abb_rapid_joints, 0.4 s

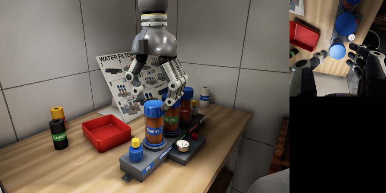R joints -24 10 -6 118 -15 61 138, 474 146 911, 0 0 -100, -72 -69 0, 64, tips 0 -45 176, 30 42 178, 0 43 178, -30 42 178. Torso joints 640. Camera 41 310 1081, 90 -28 -34, -31 -95 -3
MoveAbsJ [-24.5,10.1,-5.6,118.1,-14.9,61.0,137.6], vmax, fine, tool0;
g_MoveTo 64.4;
Set_thumb [0.0,-45.0,175.7];
Set_index [30.3,42.4,178.0];
Set_middle [0.0,42.7,178.0];
Set_ring [-30.3,41.9,178.2];
Set_torso [639.5];

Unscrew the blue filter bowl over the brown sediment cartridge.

MoveAbsJ [-25.7,11.2,-6.7,119.3,-13.8,57.7,149.1], vmax, fine, tool0;
g_MoveTo 52.1;
Set_thumb [0.0,-38.3,175.7];
Set_index [30.3,35.6,178.0];
Set_middle [0.0,35.7,178.1];
Set_ring [-30.3,35.0,178.2];
